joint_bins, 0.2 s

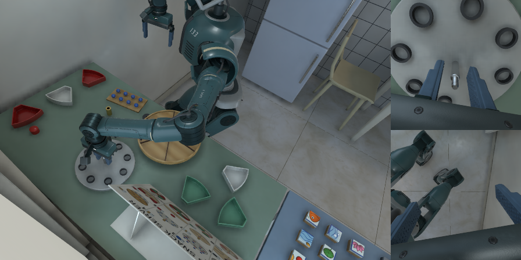R joints 136 24 -100 124 131 -76 28, 262 -37 241, 0 2 -100, 90 -44 -1, 110. L joints 107 70 -120 87 -83 76 -105, 455 461 47, 0 0 -100, 87 -50 0, 35. Torso joints 325. Base. Camera 266 925 870, -16 -58 -79, -99 8 14

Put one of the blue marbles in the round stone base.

128 128 128 128 128 128 128 255 141 131 136 138 129 148 136 81 128 128 128 128
